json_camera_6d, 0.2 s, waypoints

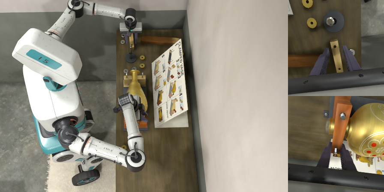R 6 117 1759, 35 37 86, -3 -91 41, 25. L -80 -345 2027, -2 41 91, -100 3 -3, 43. Base. Camera 1769, 2 -41 -91
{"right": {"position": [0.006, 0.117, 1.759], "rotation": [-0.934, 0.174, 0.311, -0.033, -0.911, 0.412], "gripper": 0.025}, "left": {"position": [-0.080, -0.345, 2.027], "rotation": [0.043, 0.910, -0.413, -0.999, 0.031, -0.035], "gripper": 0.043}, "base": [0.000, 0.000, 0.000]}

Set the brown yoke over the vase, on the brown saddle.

{"right": {"position": [0.006, 0.119, 1.763], "rotation": [-0.933, 0.177, 0.313, -0.034, -0.910, 0.412], "gripper": 0.036}, "left": {"position": [-0.080, -0.345, 2.027], "rotation": [0.038, 0.910, -0.413, -0.999, 0.029, -0.030], "gripper": 0.043}, "base": [0.000, 0.000, 0.000]}
